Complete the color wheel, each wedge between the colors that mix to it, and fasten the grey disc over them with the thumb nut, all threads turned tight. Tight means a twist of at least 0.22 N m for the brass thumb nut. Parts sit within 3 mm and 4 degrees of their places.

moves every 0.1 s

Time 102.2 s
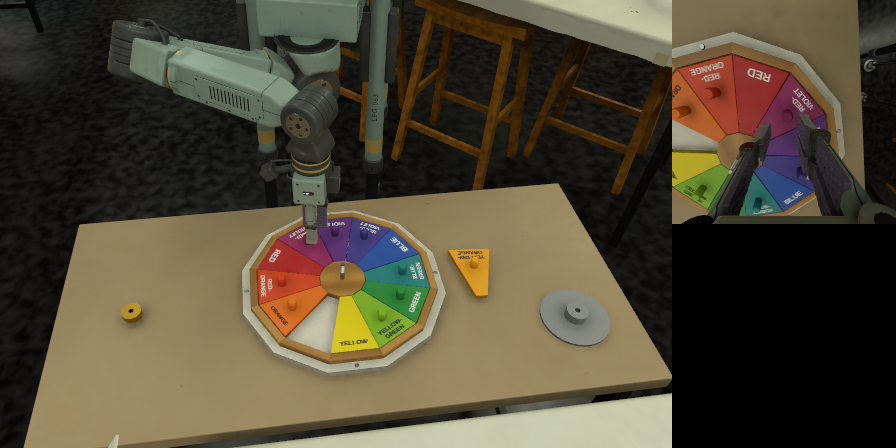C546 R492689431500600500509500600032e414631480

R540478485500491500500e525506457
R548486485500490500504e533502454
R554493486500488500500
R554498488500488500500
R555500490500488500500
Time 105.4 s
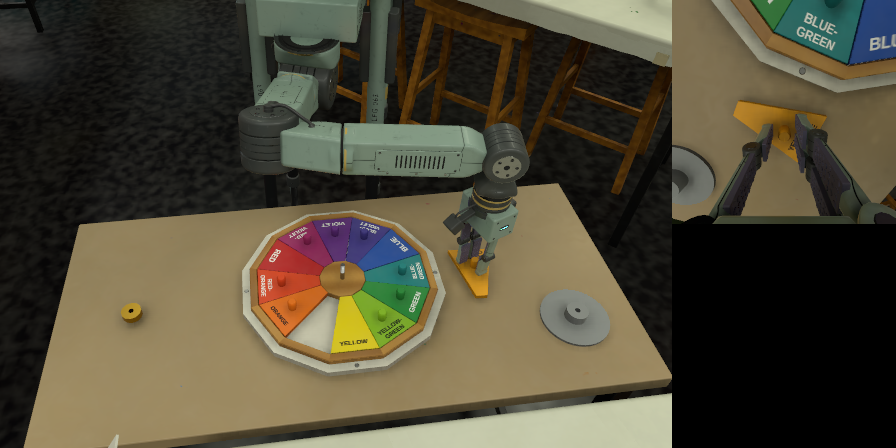C546 R564701422501600500452500588027e474642434

hold
hold
hold
hold
hold
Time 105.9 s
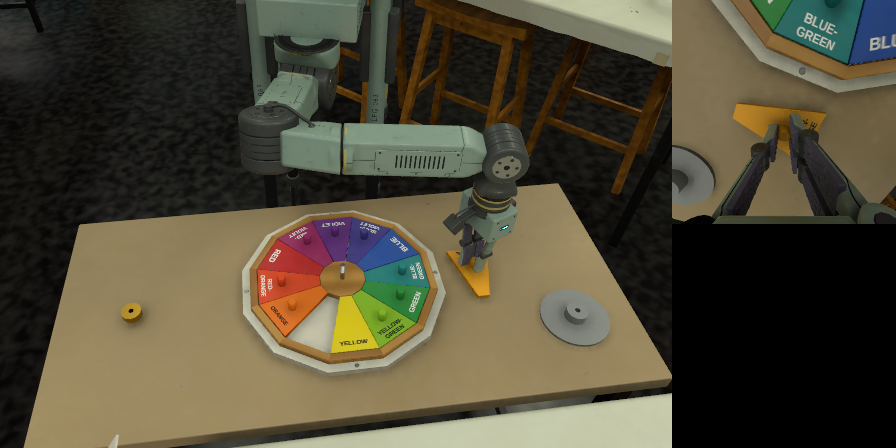C546 R564701422501600500452500588013e474642434

hold
R499489499501499500500
R498478498501497500500
R494467494500492500500e498491503
R490465491500487501500
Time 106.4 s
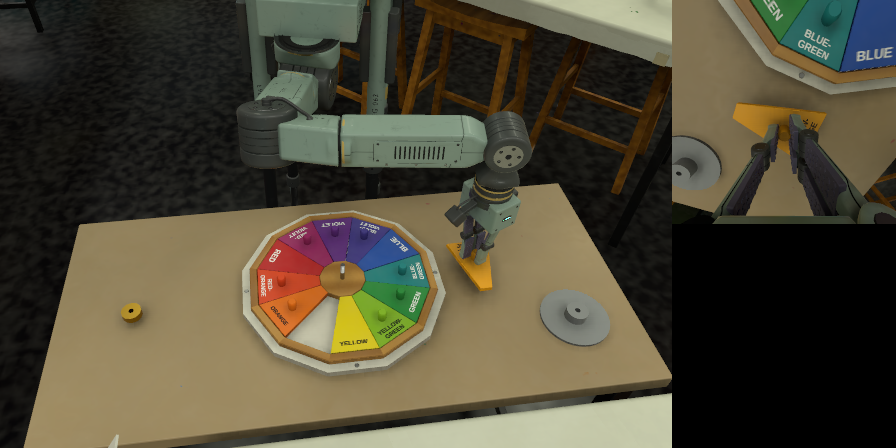C546 R563693421501600500447500585013e474640435

R487470488500483501500
R486477487500481500500
R484485486500480500500
R484491486501480500500
R483496486501480501500
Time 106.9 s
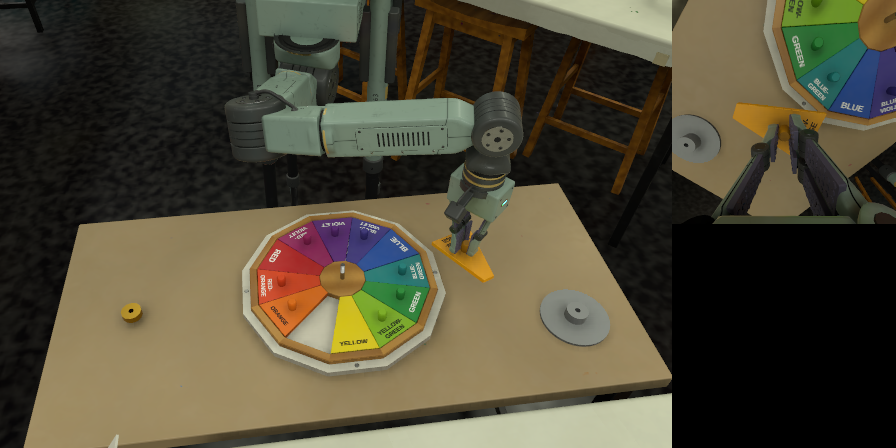C546 R555682414500600501422499563013e469639436

R483498486500480500500
R483500488500480500500
R482501488500480500500
R482501488500480501500
R482500487500481501500
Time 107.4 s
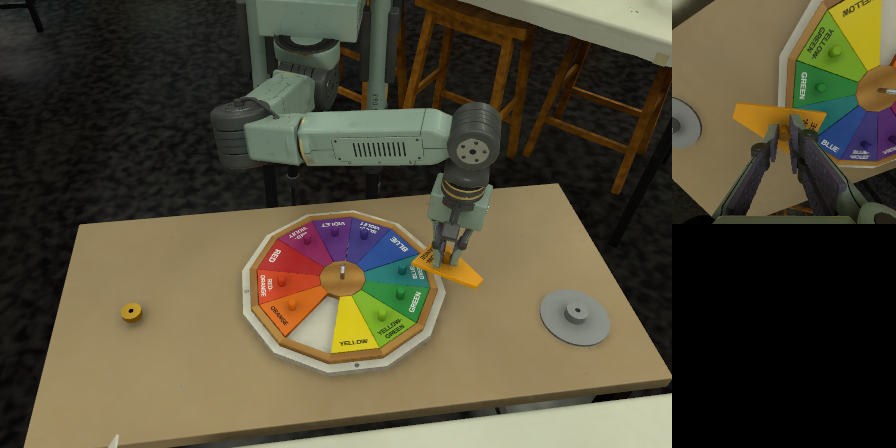C546 R546682408499600501405499531013e464642436

R482499488500481500500
R482500489500480500500e488496505
R481500489500480501500e488494506
R481500490500480501500e489499504
R480500489500480500500
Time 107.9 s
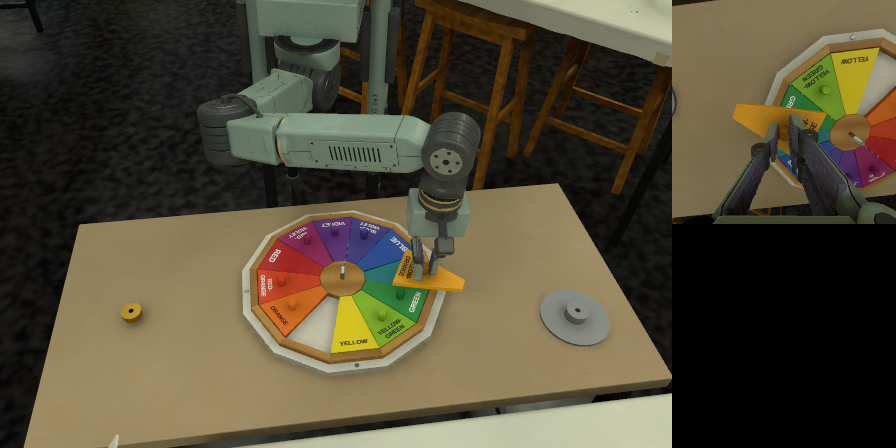C546 R536682402498600501400498495013e458642438

R481500490500480500500
R480500490500480501500e488502504
R480500491500480501500e488491508
R480500491500480500500e487492508
R480499491500480500500
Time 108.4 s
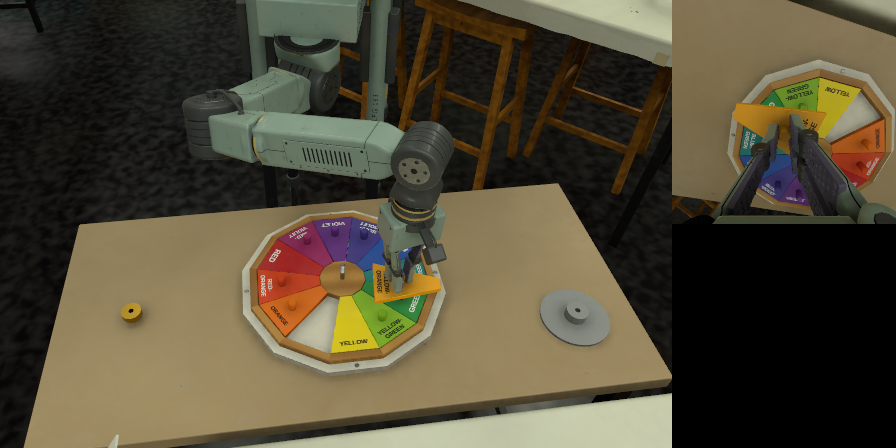C546 R526682397497600501409498460013e451641441

R480500492500481500500
R480500492500481501500
R480500493500480501500
R481500493500480501500e488498507
R480500493500480500500e487492510
